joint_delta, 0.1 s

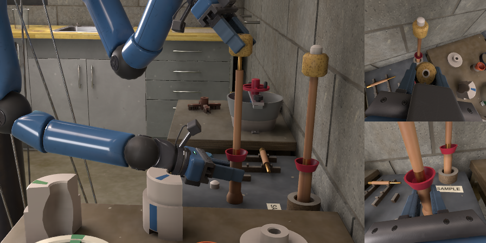R joints -7 1 83 65 -26 110, 615 -56 832, 82 51 -27, 53 -85 0, 25. L joints -32 34 110 -14 -99 11, 619 -58 1124, 70 -16 -69, -23 -97 -1, 41. Torso joints 661. Base. Camera 849 -1054 1244, -33 90 -28, 94 35 1

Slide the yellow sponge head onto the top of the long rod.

R500500497504500495475 L500475493501530507499 B500500500
